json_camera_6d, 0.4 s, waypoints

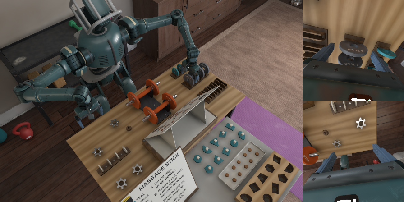R -313 93 1160, 1 60 80, -74 54 -40, 110. L 261 -170 1537, 3 61 79, -67 -58 47, 110. Base. Camera 1216, -3 -61 -79
{"right": {"position": [-0.313, 0.093, 1.160], "rotation": [0.674, 0.585, -0.452, -0.739, 0.545, -0.397], "gripper": 0.110}, "left": {"position": [0.261, -0.170, 1.537], "rotation": [-0.741, 0.545, -0.391, -0.670, -0.577, 0.466], "gripper": 0.110}, "base": [0.000, 0.000, 0.000]}

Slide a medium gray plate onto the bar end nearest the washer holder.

{"right": {"position": [-0.313, 0.093, 1.160], "rotation": [0.674, 0.585, -0.452, -0.739, 0.545, -0.397], "gripper": 0.110}, "left": {"position": [0.256, -0.141, 1.569], "rotation": [-0.740, 0.548, -0.390, -0.672, -0.575, 0.466], "gripper": 0.110}, "base": [0.000, 0.000, 0.000]}
